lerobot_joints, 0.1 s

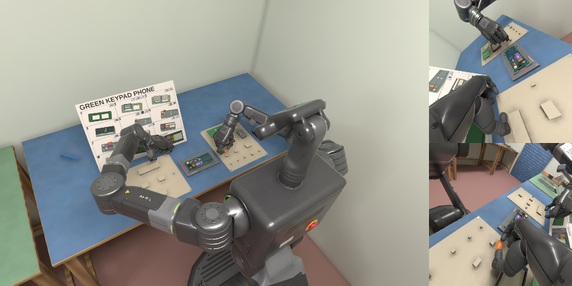R joints 52 32 -49 82 92 -92 -63, 433 -138 16, -16 -4 -99, -25 97 0, 11, tips 18 29 106, 17 64 108, 6 44 66, -10 41 59, -22 41 54. L joints 79 38 -89 73 114 -58 -61, 533 144 32, 0 0 -100, -9 100 0, 29, tips 16 -16 107, 16 -78 108, 6 -44 74, -10 -40 66, -22 -39 60. Torso joints 294. Base. Camera -212 437 1015, 53 -41 -74, -54 -84 9
{"right_j1.pos": 51.5, "right_j2.pos": 32.0, "right_j3.pos": -49.2, "right_j4.pos": 81.6, "right_j5.pos": 91.6, "right_j6.pos": -92.4, "right_j7.pos": -63.2, "right_grip.pos": 11, "right_thumb_x.pos": 17.9, "right_thumb_y.pos": 28.7, "right_thumb_z.pos": 106.4, "right_index_x.pos": 17.5, "right_index_y.pos": 64.3, "right_index_z.pos": 108.1, "right_middle_x.pos": 6.3, "right_middle_y.pos": 44.1, "right_middle_z.pos": 66.4, "right_ring_x.pos": -9.7, "right_ring_y.pos": 41.5, "right_ring_z.pos": 59.4, "right_little_x.pos": -21.7, "right_little_y.pos": 41.1, "right_little_z.pos": 53.6, "left_j1.pos": 78.5, "left_j2.pos": 37.8, "left_j3.pos": -89.1, "left_j4.pos": 73.1, "left_j5.pos": 114.2, "left_j6.pos": -57.9, "left_j7.pos": -61.4, "left_grip.pos": 31, "left_thumb_x.pos": 15.6, "left_thumb_y.pos": -16.3, "left_thumb_z.pos": 106.8, "left_index_x.pos": 16.1, "left_index_y.pos": -77.9, "left_index_z.pos": 107.9, "left_middle_x.pos": 6.2, "left_middle_y.pos": -43.5, "left_middle_z.pos": 73.8, "left_ring_x.pos": -10.0, "left_ring_y.pos": -40.2, "left_ring_z.pos": 66.0, "left_little_x.pos": -21.7, "left_little_y.pos": -39.2, "left_little_z.pos": 59.6, "t1.pos": 294.1, "forward.pos": 0.0, "left.pos": 0.0, "turn_left.pos": 0.0}

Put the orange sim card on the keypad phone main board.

{"right_j1.pos": 51.7, "right_j2.pos": 31.9, "right_j3.pos": -49.1, "right_j4.pos": 81.7, "right_j5.pos": 91.8, "right_j6.pos": -92.6, "right_j7.pos": -62.9, "right_grip.pos": 8, "right_thumb_x.pos": 17.4, "right_thumb_y.pos": 30.1, "right_thumb_z.pos": 105.2, "right_index_x.pos": 17.8, "right_index_y.pos": 60.0, "right_index_z.pos": 106.4, "right_middle_x.pos": 6.3, "right_middle_y.pos": 43.9, "right_middle_z.pos": 67.4, "right_ring_x.pos": -9.8, "right_ring_y.pos": 40.9, "right_ring_z.pos": 60.1, "right_little_x.pos": -21.1, "right_little_y.pos": 40.2, "right_little_z.pos": 54.2, "left_j1.pos": 78.5, "left_j2.pos": 37.8, "left_j3.pos": -89.1, "left_j4.pos": 73.1, "left_j5.pos": 114.2, "left_j6.pos": -57.9, "left_j7.pos": -61.4, "left_grip.pos": 31, "left_thumb_x.pos": 15.4, "left_thumb_y.pos": -16.9, "left_thumb_z.pos": 106.6, "left_index_x.pos": 15.7, "left_index_y.pos": -77.4, "left_index_z.pos": 107.9, "left_middle_x.pos": 6.3, "left_middle_y.pos": -43.1, "left_middle_z.pos": 73.6, "left_ring_x.pos": -10.0, "left_ring_y.pos": -40.1, "left_ring_z.pos": 66.1, "left_little_x.pos": -21.4, "left_little_y.pos": -38.8, "left_little_z.pos": 59.4, "t1.pos": 294.1, "forward.pos": 0.1, "left.pos": -0.2, "turn_left.pos": 0.0}
